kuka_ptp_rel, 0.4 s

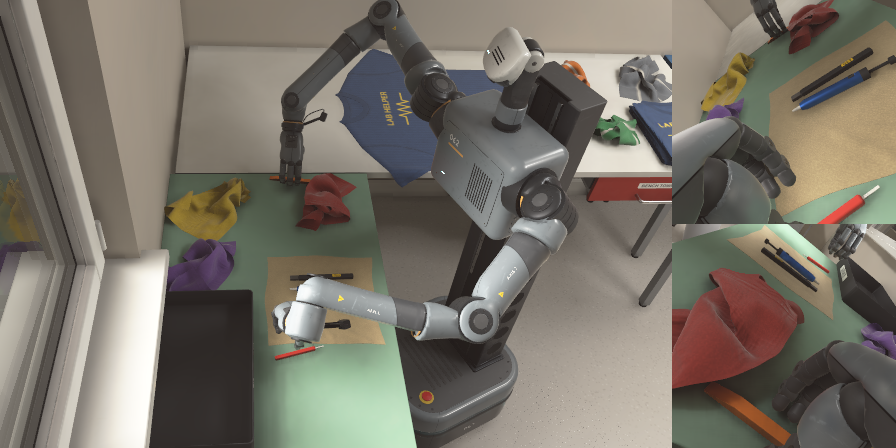R joints 94 118 -131 110 146 -41 -91, 348 -458 802, 0 1 -100, 53 85 1, 31, tips 17 23 124, 26 70 124, 6 71 125, -15 71 121. L joints 52 29 -33 72 84 -87 -64, 622 83 856, 1 0 -100, 18 98 0, 32, tips 17 -22 124, 26 -71 124, 6 -71 124, -15 -71 121. Torso joints 609. Base. Camera 1052 847 2133, -39 -58 -72, -87 48 8

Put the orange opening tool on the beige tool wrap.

R: PTP_REL {A1 -3.27, A2 -1.24, A3 2.18, A4 -0.47, A5 2.06, A6 0.87, A7 -1.68}
R: GRIP(31.0)
L: PTP_REL {A1 0.00, A2 0.03, A3 0.02, A4 0.07, A5 0.01, A6 -0.03, A7 0.05}
L: GRIP(32.0)
